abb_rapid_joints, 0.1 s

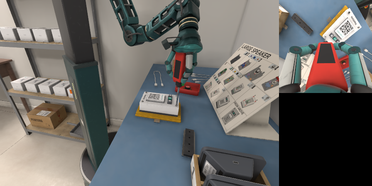R joints 77 23 100 -30 -94 -141, 123 -446 1042, -2 0 -100, 59 81 -1, 37, tips 0 -29 151, 26 15 151, -18 11 151. Torso joints 826. Base. Camera -290 -746 1239, 52 71 -48, 81 -59 0
MoveAbsJ [77.1,22.6,100.4,-30.2,-94.0,-141.3], vmax, fine, tool0;
g_MoveTo 37.1;
Set_thumb [0.0,-29.2,151.4];
Set_index [26.1,15.1,150.9];
Set_middle [-18.3,10.5,150.9];
Set_torso [825.5];
Set_base [0.0,0.0,0.0];

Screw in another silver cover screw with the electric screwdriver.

MoveAbsJ [77.1,22.3,99.4,-30.0,-93.2,-140.7], vmax, fine, tool0;
g_MoveTo 22.6;
Set_thumb [0.0,3.0,134.8];
Set_index [-10.8,-7.9,126.1];
Set_middle [15.5,-11.4,123.2];
